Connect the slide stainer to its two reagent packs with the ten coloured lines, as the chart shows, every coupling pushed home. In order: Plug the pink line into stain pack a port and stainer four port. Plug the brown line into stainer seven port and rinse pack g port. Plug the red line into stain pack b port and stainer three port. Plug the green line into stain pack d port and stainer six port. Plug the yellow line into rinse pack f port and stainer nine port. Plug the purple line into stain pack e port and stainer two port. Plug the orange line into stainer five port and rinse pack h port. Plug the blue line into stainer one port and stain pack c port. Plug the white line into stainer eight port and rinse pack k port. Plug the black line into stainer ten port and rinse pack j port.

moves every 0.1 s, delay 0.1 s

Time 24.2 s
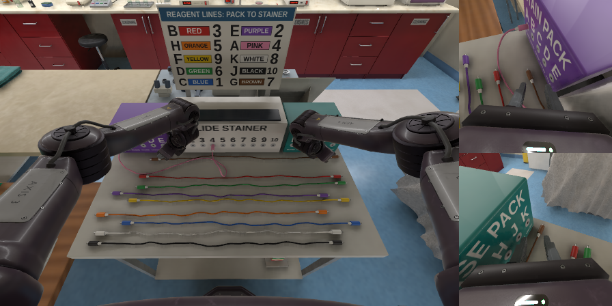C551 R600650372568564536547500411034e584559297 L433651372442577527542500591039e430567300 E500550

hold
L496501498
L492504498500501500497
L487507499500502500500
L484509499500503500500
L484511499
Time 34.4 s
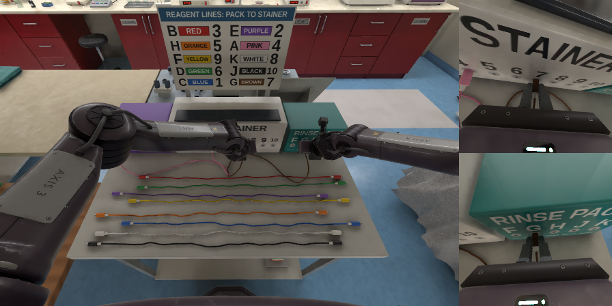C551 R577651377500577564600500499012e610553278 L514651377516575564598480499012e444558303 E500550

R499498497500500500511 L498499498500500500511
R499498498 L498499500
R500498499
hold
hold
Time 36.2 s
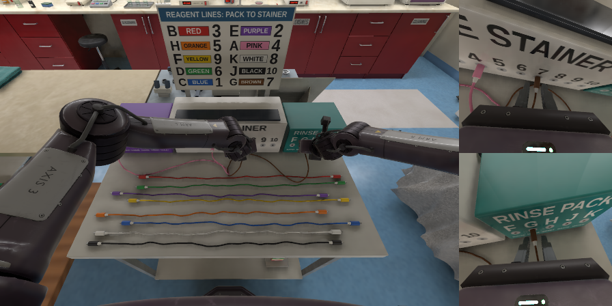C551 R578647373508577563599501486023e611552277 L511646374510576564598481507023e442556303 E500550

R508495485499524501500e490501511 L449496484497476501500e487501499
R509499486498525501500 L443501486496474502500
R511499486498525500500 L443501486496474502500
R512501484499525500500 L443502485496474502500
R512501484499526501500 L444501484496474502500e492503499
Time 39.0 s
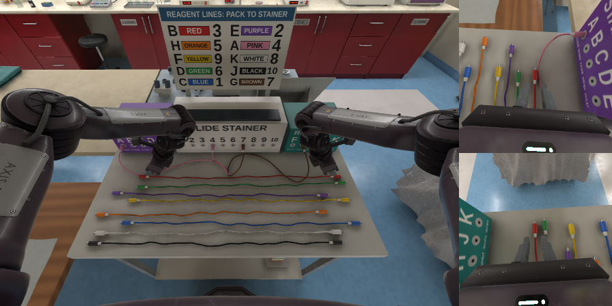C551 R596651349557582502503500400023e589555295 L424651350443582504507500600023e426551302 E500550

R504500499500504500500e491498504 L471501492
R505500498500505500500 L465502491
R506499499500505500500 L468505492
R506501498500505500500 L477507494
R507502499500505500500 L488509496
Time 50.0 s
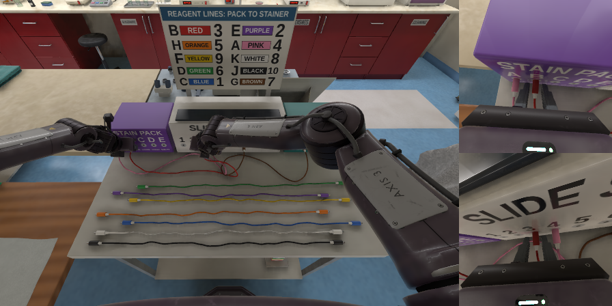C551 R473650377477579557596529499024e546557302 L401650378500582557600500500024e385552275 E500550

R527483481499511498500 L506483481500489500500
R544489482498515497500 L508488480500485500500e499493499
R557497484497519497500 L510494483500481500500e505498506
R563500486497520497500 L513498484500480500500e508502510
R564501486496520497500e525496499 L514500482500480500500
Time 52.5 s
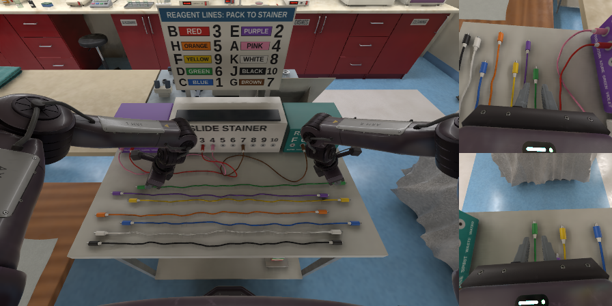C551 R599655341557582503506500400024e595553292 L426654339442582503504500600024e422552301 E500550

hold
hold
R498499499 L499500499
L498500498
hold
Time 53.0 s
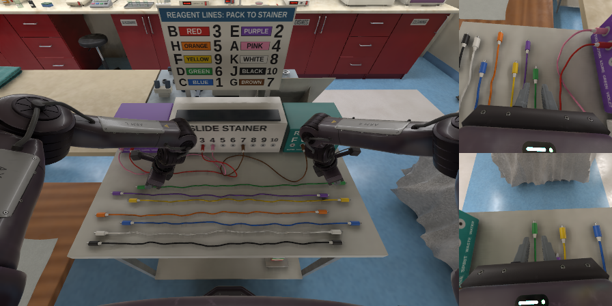C551 R599655341557582503506500400024e594553292 L426655339442582503504500600024e421552301 E500550

hold
hold
R506500500500501500500 L494501499e500500500
R512502501500502500500 L487503499500499500500e499500500
R516506500500502500500 L482506499e495500498
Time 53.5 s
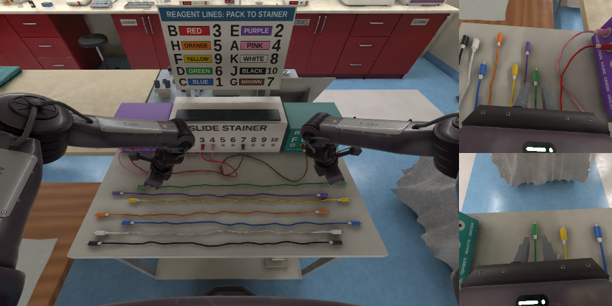C551 R601655342557582502504500400024e594553292 L424655339442582503504500600024e421551301 E500550

R516510500 L480509500500499499500
R512512499500501500500 L484512499
R507511499 L490513498
R503508499 L496509499
R501505499 L499505499
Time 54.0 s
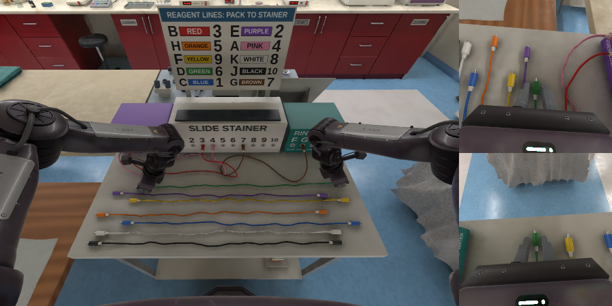C551 R607661342557582501502499400024e595557291 L416661339443582502503500600024e418554299 E500550

hold
hold
R499499498501500500476 L500499499500500500476
hold
hold
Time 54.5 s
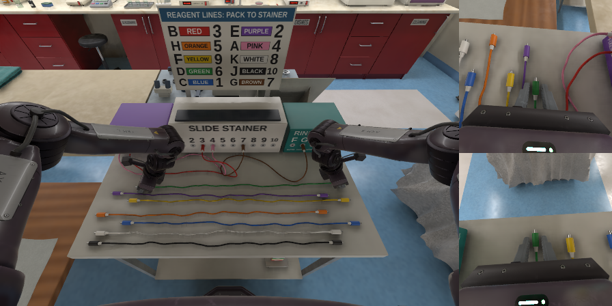C551 R607662342557582501502500400024e595558291 L416662339443582502503500600024e418555300 E500550

hold
hold
hold
hold
hold
R499493500500499500500 L500495500500502500500
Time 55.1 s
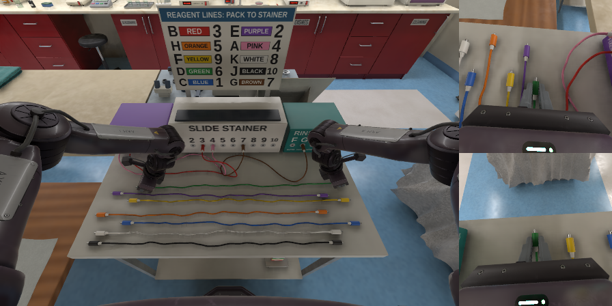C551 R607662342557582501502500400012e595558291 L416662339443582502503500600012e418555300 E500550

R496485502500497500500 L501490502500505500500
R489476508500493500500 L502482506500510500500
R480470513500489500500 L502476510500515500500
R466470520500484500500 L501479511500519500500
R454475525500480500500 L500486511500522500500
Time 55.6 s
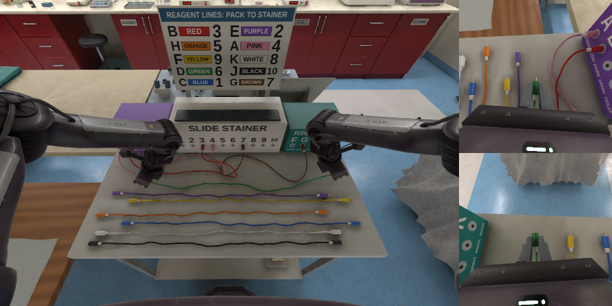C551 R601651347556582509516500401012e596552291 L417654343444582512522500598012e415549299 E500550

R447482523500481500500 L500490512500523500500
R444488517500483500500 L500491513501522500500e480495489
R446493512501479500500e478494510 L500490513501522499500e473501486
R448495508501475501500e485492506 L500490512500522499500e471502483
R446497506501473501500e486494505 L501490512500523500500e472504482
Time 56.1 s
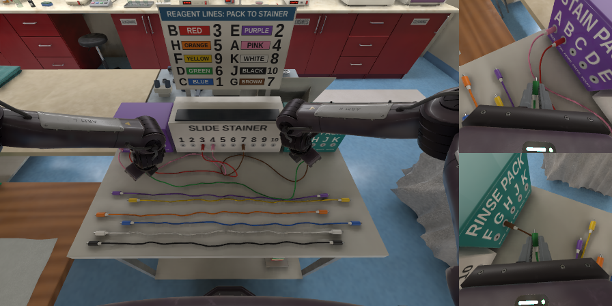C551 R572644358548582530553500415012e586547296 L418648350455582535561500580012e405543293 E500550

R443499506500473501500 L502492511500523500500e472509480
R440501505500473500500 L502493511501523500500e472510478
R439501504501475500500 L502495512501523500500e477506480
R438501504501476501500 L502495514500523500500e483502483
R438501503500476501500 L503496516500523500500e486505485
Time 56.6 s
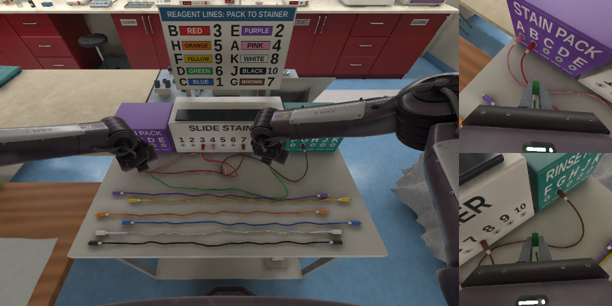C551 R539644362527582550587501451012e577544300 L419645358473582551589500547012e390546281 E500550

R439502502500476501500 L504500516500523500500
R441502503500476501500 L505504516500522500500
R450504507500479501500 L504507517501518500500
R463508512501484501500e479506502 L503510517500514500500e502512504
R481511515500490501500 L502511516500510500500
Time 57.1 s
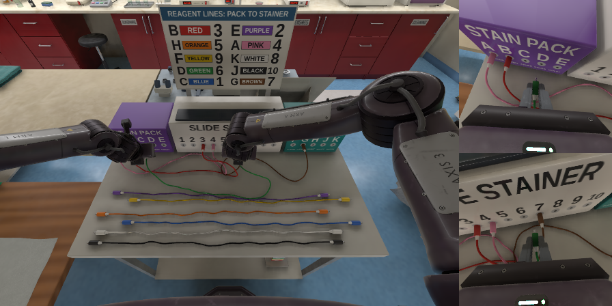C551 R508646366504582557600501492012e564545303 L420647368494582557600500510012e385548276 E500550

R495511516500495501500 L501510514500507500500
R502508512 L502506509500504500500
R502504507 L502502504500502500500
L501500501
R501499499
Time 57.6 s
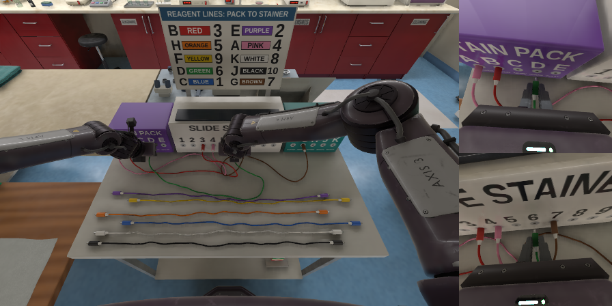C551 R504651372499582557600502499012e559549303 L421651373500582557600500500012e387552279 E500550

hold
hold
hold
hold
R502500499 L502498498
R503500499
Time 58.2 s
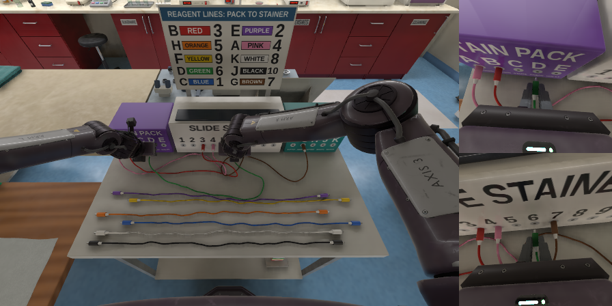C551 R504651372499582557600502499012e559549303 L421651374500582557600500500012e388552279 E500550

L502498499
hold
hold
hold
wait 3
R501499504 L501499504
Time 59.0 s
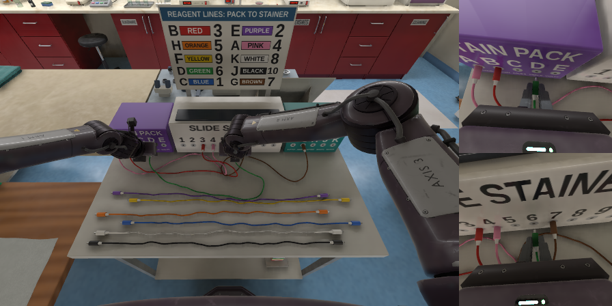C551 R505651372499582557600502499012e560549303 L421651374500582557600500500012e388552279 E500550

R500499509 L501498509
R500499509 L501498510
R501499507 L501499508
R502499507e499509500 L501498508
R502498511e499510500 L502497511
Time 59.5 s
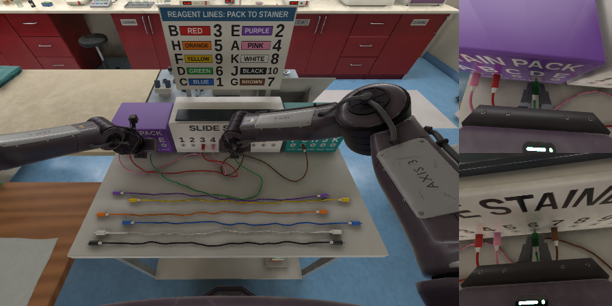C551 R505651377499582557600502499012e558550304 L421651378500582557600500500012e390552282 E500550

R502498514e497507500 L502497514
R502497517502500500500e496505500 L501497517
R502497516 L501497516
R502498512
R502498506 L501497506
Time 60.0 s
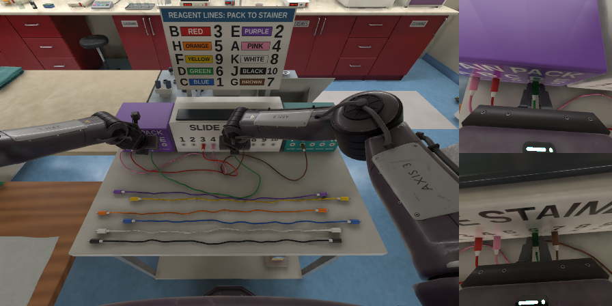C550 R505651381499583555600501500012e557553305 L421651382500584555600500500012e393553287 E500550

R501498501 L501498501
R501499498 L501498498
R501499496 L501498496
hold
hold
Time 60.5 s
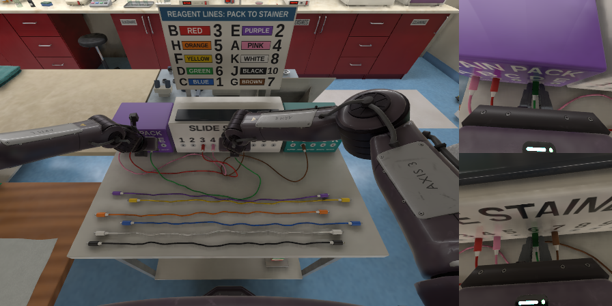C551 R505651378499582557600502499012e559552303 L421651379500582557600500500012e391553282 E500550

hold
hold
R501499498500500500512 L502498498500500500512
R501499499 L501498499
hold
L501498499
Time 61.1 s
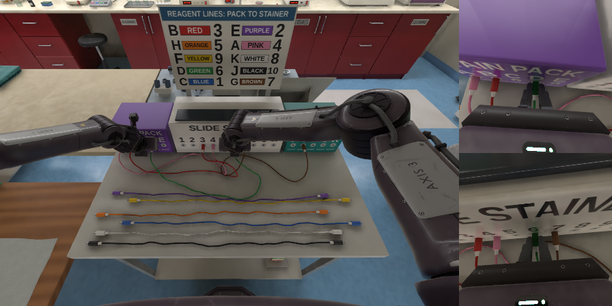C551 R505651378499582558600502500012e559552303 L421651379500582557600500500012e391553282 E500550

hold
L501499499
hold
hold
hold
R502494495500501500500 L501494495500499500500
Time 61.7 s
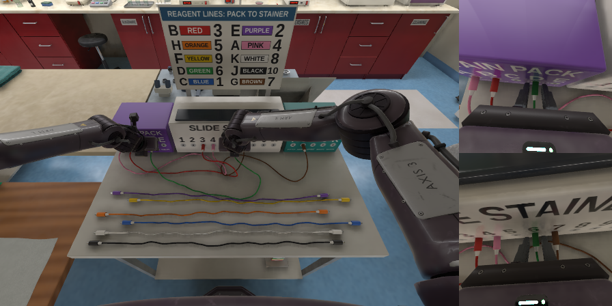C551 R505651378499582557600502499024e559552303 L421651379500582557600500500024e391553282 E500550

R503488490500503500500 L501488490501496500500
R512483482500508500500 L501484483501490500500
R523483475500513500500 L501484476500485500500
R539490473500519500500 L502489472500480500500e500496500
R553497471499525500500 L502495471500476500500
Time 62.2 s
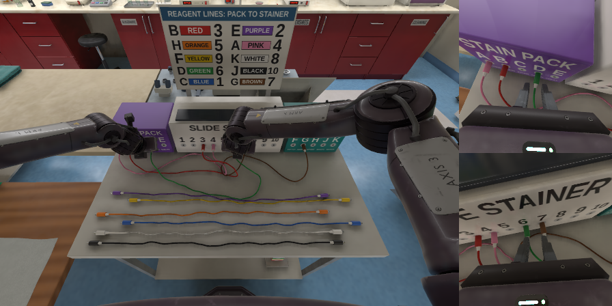C551 R512644370508582557599502484024e564549303 L421645371490582557598499518024e388551279 E500550

R559500471499527500500e521502498 L503499470499474501500
R559501471500527499500e518502496 L502501469499474501500
R558502470500527499500e519505495 L501501469500474500500
R557503468499528499500e515501496 L501502468500474500500
R558504467499528499500e512492496 L502504468500474501500e523506521
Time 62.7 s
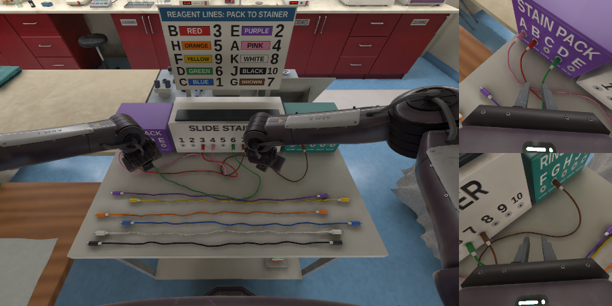C551 R542645354534582546579502439024e577549300 L421645355465582545579499562024e391552282 E500550

R558505468500527499500e512489496 L502506468499473501500e527501524
R558507469500526499500e514493494 L502507469499473500500e530498521
R558509470499526500500e517496493 L502509468500473500500e530493520
R556511470499526500500e519501492 L502510468500473501500e532490521
R554511470499526499500e521506490 L502510470499474501500e532491519
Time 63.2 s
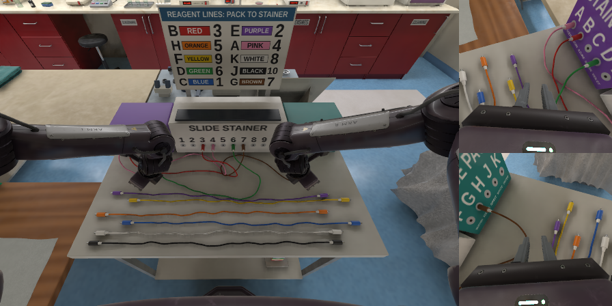C551 R573649337552582523539501408024e586544297 L422649338448582523539499592024e403551292 E500550

R548510472499523499500 L501510473499477500500e525494513
R541509477500520500500 L501509476500480500500e518500509
R528506483500514500500 L500506483500485500500e512502505
R516503489500508499500 L500504490499491500500e508503504
R507500495500504499500 L500502495e505502503
